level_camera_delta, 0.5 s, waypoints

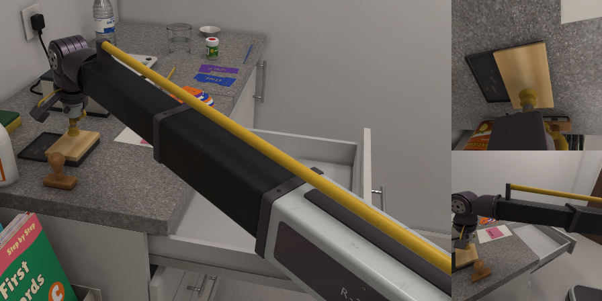R -317 534 940, -15 97 17, 96 18 -22, 40. Camera 1459, 1 52 85, 100 -2 0

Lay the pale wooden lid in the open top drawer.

R494528505486500489460
